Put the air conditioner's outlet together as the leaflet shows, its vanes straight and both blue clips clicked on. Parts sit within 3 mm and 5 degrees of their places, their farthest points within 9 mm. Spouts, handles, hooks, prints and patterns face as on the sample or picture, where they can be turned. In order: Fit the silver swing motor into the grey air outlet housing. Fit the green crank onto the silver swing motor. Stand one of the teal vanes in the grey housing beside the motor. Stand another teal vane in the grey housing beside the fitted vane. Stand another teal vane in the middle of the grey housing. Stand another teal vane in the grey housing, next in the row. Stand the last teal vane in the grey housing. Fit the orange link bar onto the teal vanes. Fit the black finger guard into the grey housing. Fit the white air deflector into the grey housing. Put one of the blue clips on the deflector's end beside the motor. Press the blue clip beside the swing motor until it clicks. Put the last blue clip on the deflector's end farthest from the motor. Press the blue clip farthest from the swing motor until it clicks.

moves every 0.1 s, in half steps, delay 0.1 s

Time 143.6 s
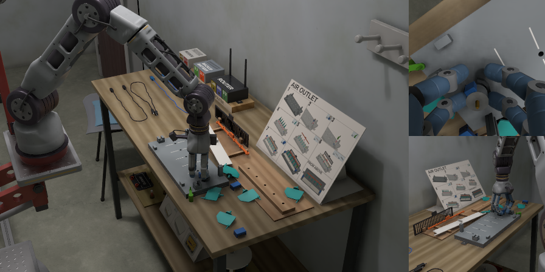C531 R493730579498600502509499600016t518484647i518516647m482518647r482481647e424608602

R500510500m500476490
R500508500r500524490
R500506500498500499500
R500504500m500475489r500525490
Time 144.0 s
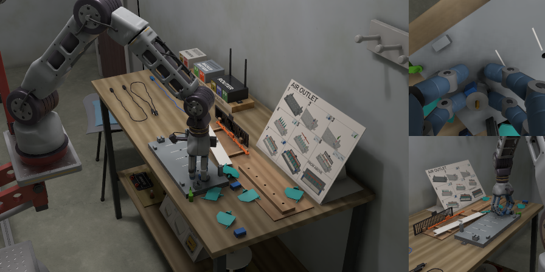C531 R493732579498600502509499600016t518484647i518516647m482518647r482482647e425609601

hold
hold
Rt500496500i500504500m500478490r500522490
Rt500493500i500507500m500482490r500518491
Rt500490500i500510500m500486491r500514492
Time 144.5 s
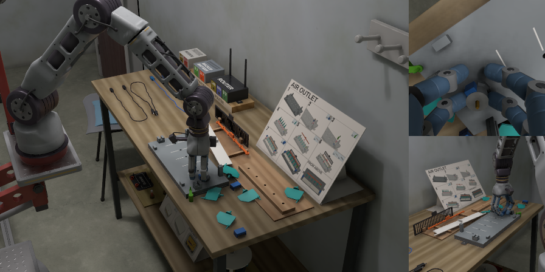C531 R493732579499600501509499600017t518484647i518516647m482518647r482482647e425608602

Rt500493500m500487492r500512493
Rm500488494r500511494
Rm500490495r500510495
Rm500491496r500509496
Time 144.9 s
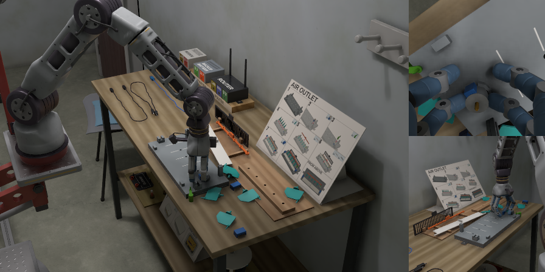C531 R493732579498600501509499600035t518474647i518526647m482519644r482481645e425609602

Rm500493497r500508497
Rm500494498r500507498
Rm500495499r500505498
Rm500496500r500504499
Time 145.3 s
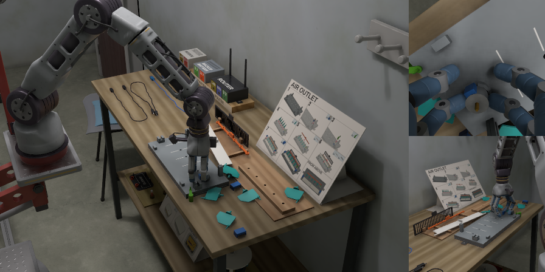C531 R493732579498600501509499600036t518474647i518526647m482519644r482481644e425609602

Rm500497500r500503499
Rm500498501r500502500
Rm500499501r500501501
Rm500500501r500499501
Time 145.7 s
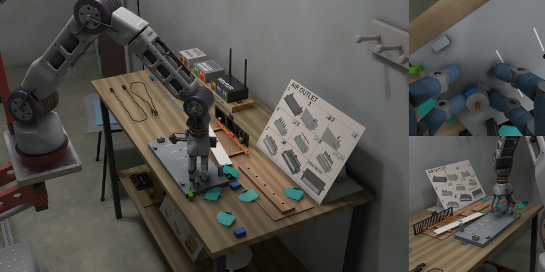C531 R493732579498600501509499600036t518474647i518526647m482520645r482480645e425609602

Rt500501500i500499500
Rt500498500i500502500m500504500r500496501
Rm500505500r500494501
Rm500506501r500494501
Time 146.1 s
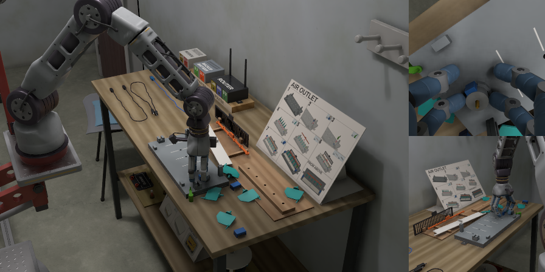C531 R493732579498600501509499600037t518474647i518527647m482522646r482478646e425609602

Rm500505501r500495501
hold
hold
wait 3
R500494500
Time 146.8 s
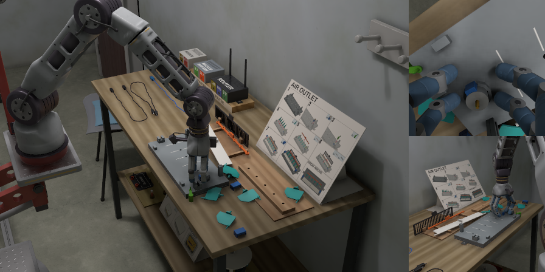C531 R493732579498600501509499600040t518472647i518528647m482528647r482472647e425609602

R500488500
R500474500
R500464500500498500500t500502500i500498500m500498500r500503500
R500456496497486503500t500505500i500495500m500495500r500505500
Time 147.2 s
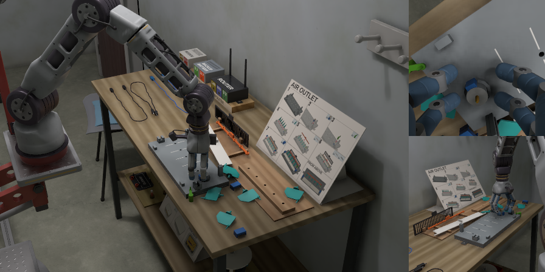C531 R493729579498600501509499600040t518472647i518528647m482528647r482472647e424608602

R498460490494470508500t500505499i500493498m500493498r500507498
R497470481491454511500t500501500i500499500m500499500r500502500
R494482473487442514500t500501500i500499500m500499500r500501500
R494488469485436515500t500506498i500493498m500492498r500508498
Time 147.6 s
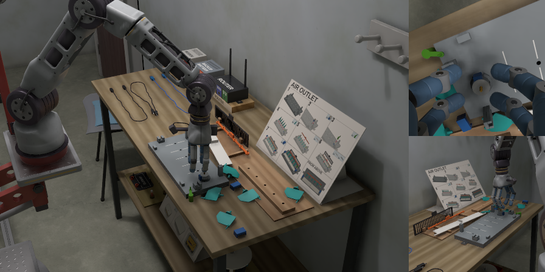C531 R492721577494600495486504599031t518476646i518524646m482523646r482477646e422605603

R492494468485436515500t500501500i500499500m500499500r500501500
R492496468485436515500t500503499i500496499m500496499r500505499
R492498468485436515500t500497501i500503501m500504501r500496501
R492498468486436513500i500502501
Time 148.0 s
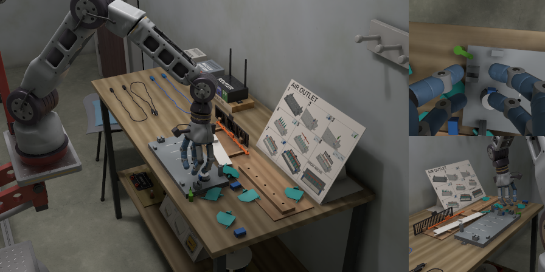C531 R490720570489597480443510582025t518479646i518521646m482520646r482481646e423606604

R490500467486436513500t500498501
R490502467485434515500
R490504467483434514500
R490506467484436513500
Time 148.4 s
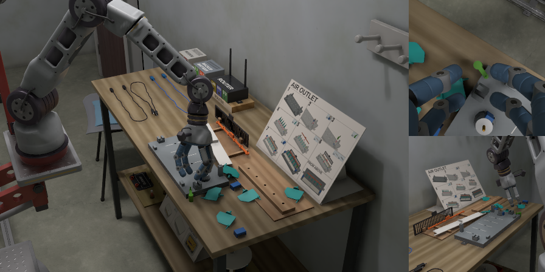C531 R489720563492593465412510547029t518477647i518522646m482523646r482478646e422605605

R490508467486438513500
R492512473486440513500
R492514477488446512500
R494512484490460509500
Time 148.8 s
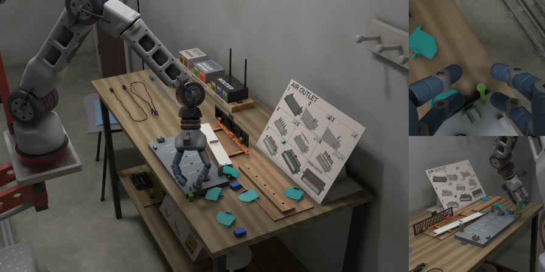C531 R487722556502589454400504505029t518477647i518523646m482523646r482478646e419603605

R498510490493474506500
R499504497497488503500
hold
R500500500500500500500
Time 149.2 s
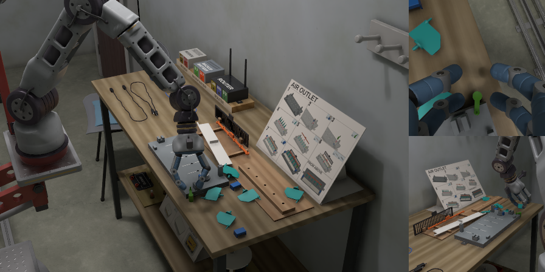C531 R487724554506587451401500488029t518477647i518523646m482523646r482478646e419603605

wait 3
R498508499500502500500
R498516499500504500500
R499530497500508500500
R501538498502508501500
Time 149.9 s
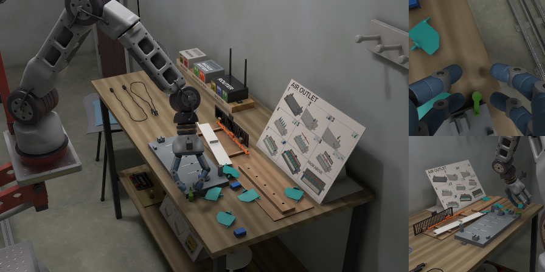C531 R487725554505587451401500489029t518477647i518523646m482523646r482478646e420604605

R500540500502506501500
R500532500
R500522500
R500514500
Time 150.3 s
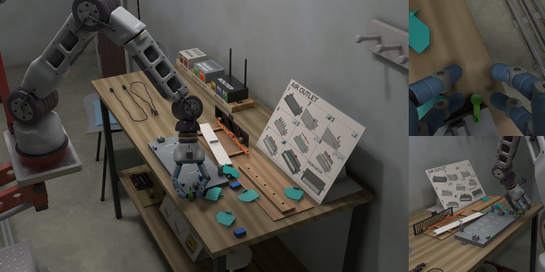C531 R487732554503587451400500494029t518477647i518523646m482523646r482478646e424607603

hold
hold
R500500500
Rt500504500i500497500m500497500r500503500
Rt500505500i500495500m500496500r500504500
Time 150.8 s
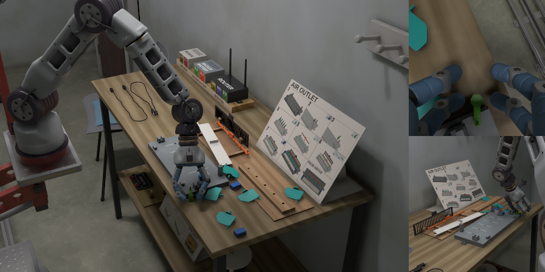C531 R487734554503587451400500494029t518477647i518523646m482523646r482478646e425608603

Rt500505500r500504500
Rt500505500i500495500m500496500r500504500
Rt500505500i500495500m500496500r500504500
Rt500505500i500495500m500496500r500504500
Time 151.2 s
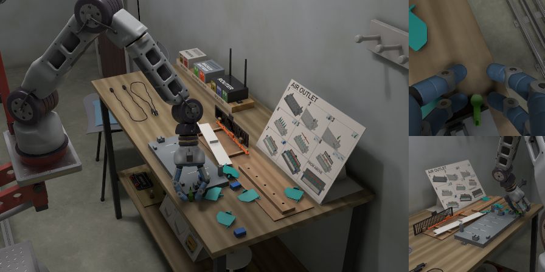C531 R487734554503587451400500494019t518483647i518518647m482519646r482481646e425608603

Rt500505500i500495500m500496500r500504500
Rt500504500i500495500m500496500r500504500
Rm500496500r500504500
Rm500499500r500502500
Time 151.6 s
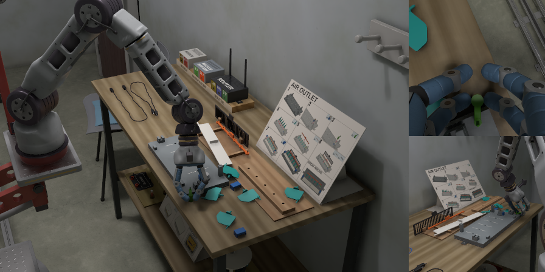C531 R487734554503587451400500494007t518489647i518512647m482515646r482486646e425608603

Rt500503499i500495498m500495498r500506498
Rt500508496i500488494m500487494r500513494
Rt500512494i500483491m500481491r500519491
Ri500487493m500483492r500517492
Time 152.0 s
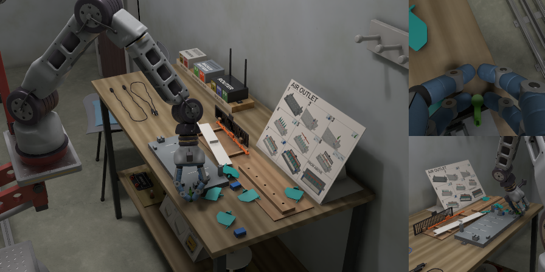C531 R487734554503587451400500494000t518493646i518507645m482514646r482487646e425608603

R500498500t500502499i500497499m500492497r500508497
R500496500t500499500i500502501m500497499r500503499
R500488500t500498500i500502501
R500480500t500499500
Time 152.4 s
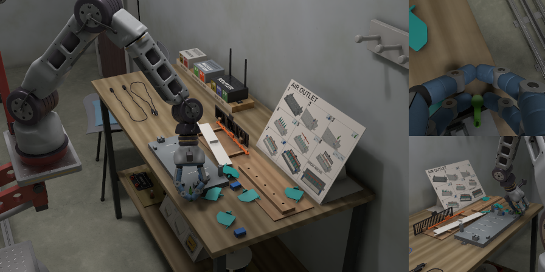C531 R487734554503587451400500494000t518493645i518506644m482513646r482487646e425608603

R500476500t500502499i500497498m500493497r500507497
R500478500t500509496i500488494m500484493r500516493
R500484500t500513494i500482491m500478490r500522489
Rt500509496i500487494m500482493r500518492
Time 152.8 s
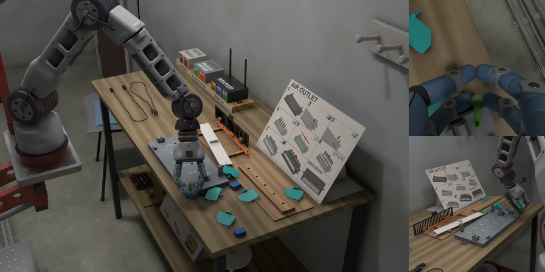C531 R487730554503587451400500493000t518493644i518506644m482513645r482487646e423606604

Rt500501500i500498500m500493498r500508498
Rt500498500i500503501m500498499r500503499
Rt500498500i500503501m500497499
Rt500499500
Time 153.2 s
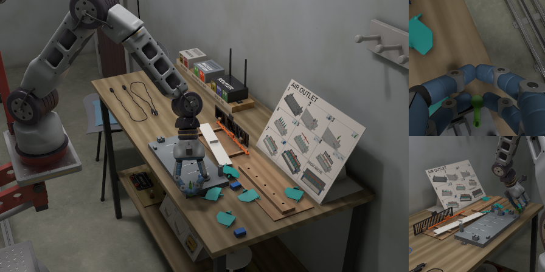C531 R487729554503587451400500494000t518493645i518506644m482513646r482487646e422606604

Rt500503499i500497498m500492497r500508497
Rt500509496i500488494m500483493r500517493
Rt500512494i500483491m500478490r500522489
Rt500507497i500489495m500483493r500517493
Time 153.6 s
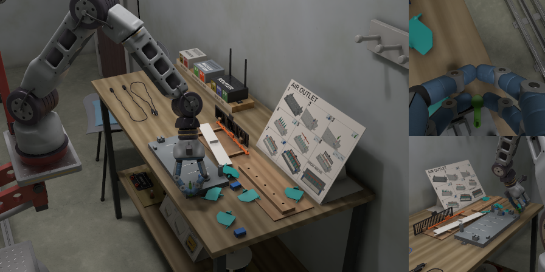C531 R487729554503587451400500494000t518494644i518506644m482513646r482488646e422606604

R503496499499506497500t500500501i500499500m500494498r500507498
R503488499499514497500t500497501i500503501m500497499r500503499
R506480501498532495500i500503501m500497499
R514474504499550493500
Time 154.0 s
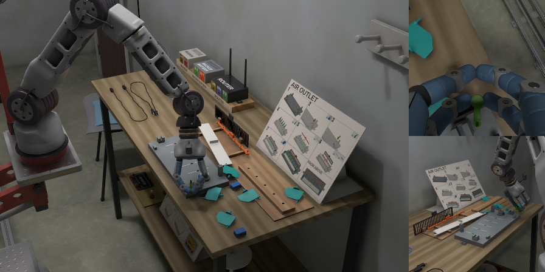C531 R487727554501587451400501500000t518492645i518507644m482513646r482487646e422606604

R520472513499564493500t500506497i500492496m500488495r500513494
R523470527501574494500t500512495i500484492m500480491r500521490
R523472547500578496500t500512495i500483492m500478490r500522490
R525476568501578498500t500507497i500490495m500483493r500516493
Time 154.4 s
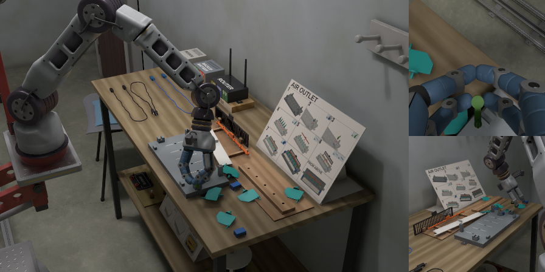C531 R490722558483588455411506545000t518494644i518505643m482513646r482488645e427609605

R524484580503574503500t500499500i500500501m500494498r500506498
R523492582505570509500t500497501i500504501m500497499r500503499
R516502564504556511500t500497501
R510508537503538508500
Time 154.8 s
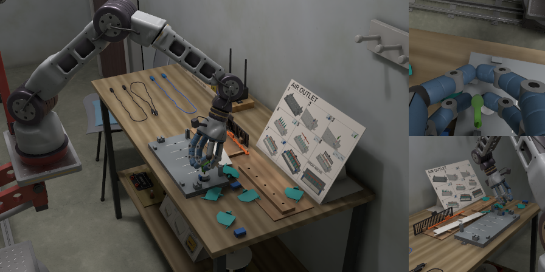C531 R494719574461587471444503583000t518492645i518507644m482514646r482487646e436617608

R503506514502522505500t500505498i500492497m500488495r500512495
R501504503t500512494i500483492m500480490r500520490
Rt500512494i500483492m500478490r500522490
Rt500507496i500490495m500484493r500516493
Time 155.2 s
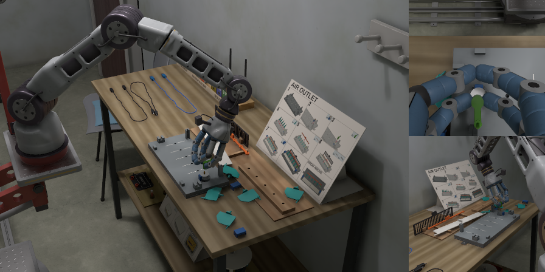C531 R494720577455586477455500590000t518494644i518505643m482513645r482488645e440622608

Rt500499500i500501500m500494498r500506498
Rt500497501i500504502m500497500r500503500
Ri500504502
hold
Rt500504499i500495498m500490496r500510496
R499502502t500510495i500486493m500482491r500518491
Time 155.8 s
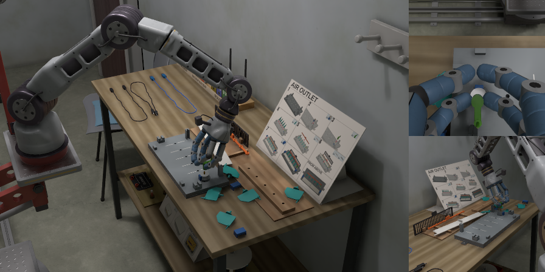C531 R494720577455586477455500589001t518491645i518508645m482514647r482487647e440622608

R497506501501502498500t500513494i500482491m500478489r500522489
R496510500501504498500t500509496i500487493m500481491r500519491
R496512500501504498500t500501500i500497499m500491497r500509497
R499512502t500497501i500504501m500497499r500503499
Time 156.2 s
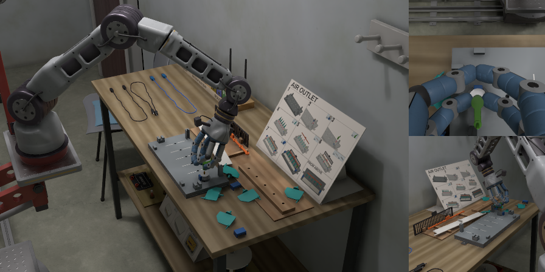C531 R494721577455587478456500590000t518494644i518505644m482512646r482488646e440622607

R500510500t500497501m500497499
R500510500i500503501
R500508500t500503498i500495498m500490496r500510496
R500506500t500510496i500486494m500482492r500518492
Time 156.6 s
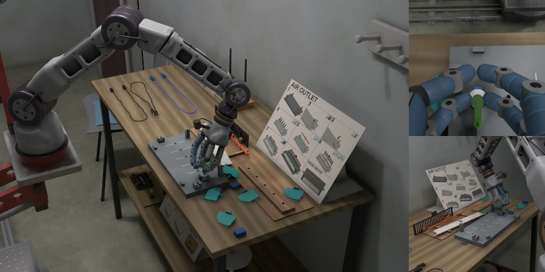C531 R494723577455587479457500590001t518491645i518508644m482514646r482487646e441623607

Rt500512494i500482491m500478490r500522490
Rt500509496i500487493m500481491r500519491
Rt500501500i500497499m500491497r500509497
Rt500497501i500504501m500497499r500503499
Rt500497501
Ri500503501m500497499r500503499
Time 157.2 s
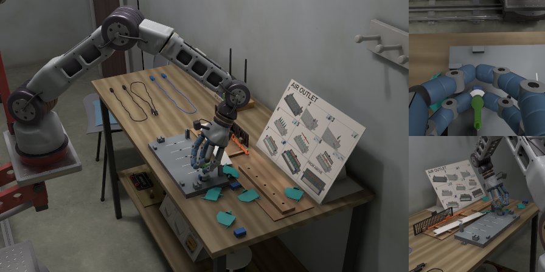C531 R494723577455587479457500590000t518493645i518506644m482513646r482488646e441623607

Rt500497500i500504501m500498499r500502499
Rt500492501i500508502m500503500r500497500
Rt500488502i500512502m500507501r500493501
Ri500511502m500507501r500492501
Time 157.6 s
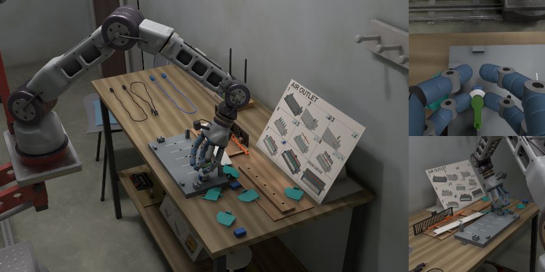C531 R494724577455587479457500590010t518486646i518512646m482515646r482486646e441623607

Rm500506501
Rt500498500m500503500
Ri500501500m500501500r500499500
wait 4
R500494500
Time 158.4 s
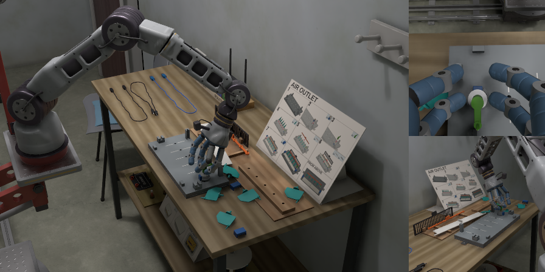C531 R494724577455587479457500590027t518478647i518521647m482521646r482479647e441623607

R500486500
R500474500
R500464500t500502500i500498500m500499500r500502500
R500452500502500496500t500505500i500494500m500495500r500505500
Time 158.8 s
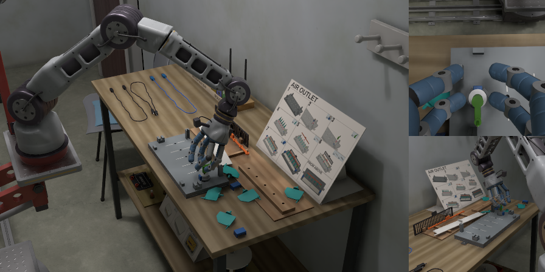C531 R494720577455587479457500590027t518478647i518521647m482521646r482479647e440622607

R498446499505500489500t500505500r500505500
R496454498510500476500t500505500i500494500m500495500r500505500
R494472498517500466500t500505500i500494500m500495500r500505500
R493492497520502459500t500505500i500494500m500495500r500505500
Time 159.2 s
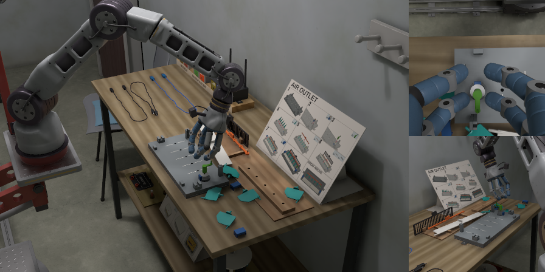C531 R494711578465592483457500590015t518484647i518515647m482516646r482484647e434615607

R492506499519502456500t500505500i500494500m500495500r500505500
R492526499518500458500t500505500i500494500m500495500r500505500
R494538499516500463500t500505500i500494500m500495500r500506500
R496540498512500477500t500505500i500495500m500495500r500506500
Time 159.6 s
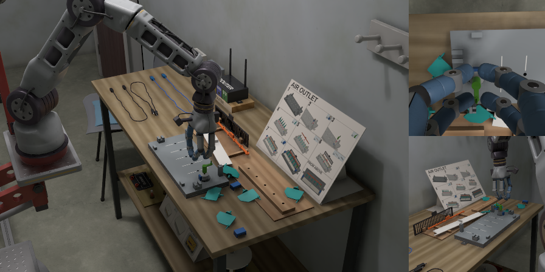C531 R493714578493600496457500590002t518490647i518508647m482511647r482490647e421604605

R498528499505500489500t500505500m500495500r500506500
R500516500502500496500t500502499i500497498m500498499r500502499
R500506500t500505498i500492497m500494498r500506497
Rt500505498r500507497
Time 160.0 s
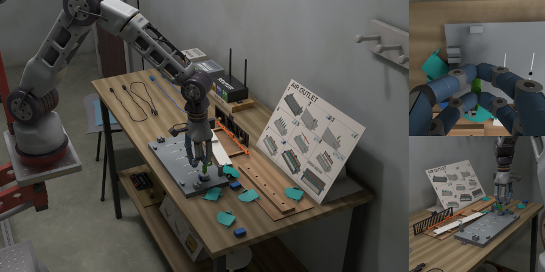C531 R493719577501600500458500591000t518493647i518507647m482507647r482494647e418603603

Rm500494498
Ri500493497r500506498
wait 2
R500504500t500504498
R500508500
R501512498i500494497
R501514498m500495498
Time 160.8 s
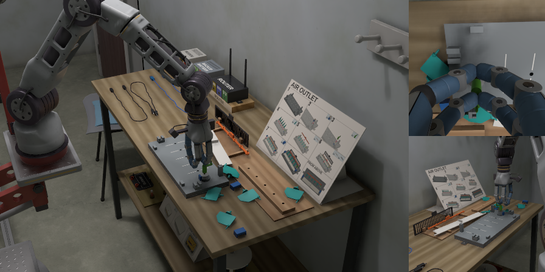C531 R493720577501600500458500591000t518494647i518506647m482507647r482495647e419603603

R501514498t500504498r500505498
R498514499
R497516501t500503498
R497518501i500495497
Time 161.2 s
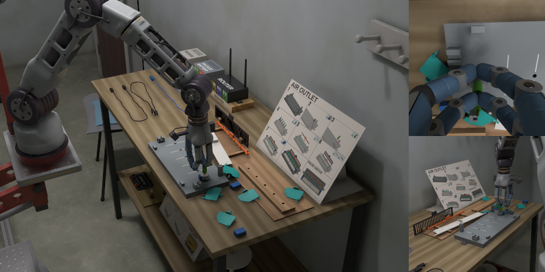C531 R493722577501600500458500591000t518494647i518506647m482507646r482495647e420604602

R497520501m500496498r500504498
R498522499
R498522499r500503499
Ri500495498
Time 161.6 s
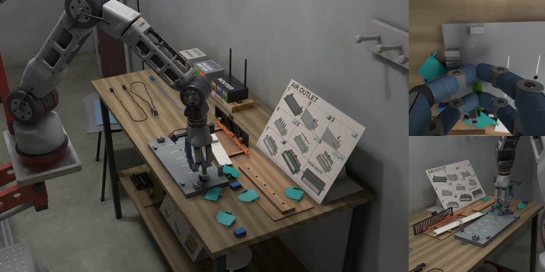C531 R493723577502600500458500591000t518494646i518506647m482508646r482496645e420604602

R498516499t500503498m500495499
Rm500496499
Rr500502499
Rt500502499
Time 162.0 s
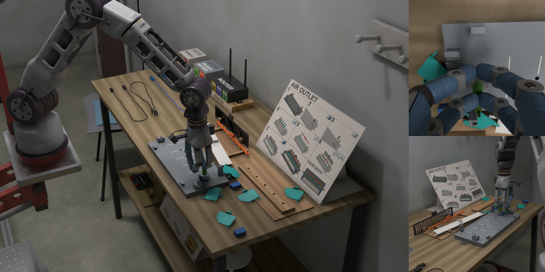C531 R493724577502600501458500591000t518493646i518506647m482508645r482496645e420605602

hold
Ri500496498r500502500
R501514498m500497500r500502500
hold
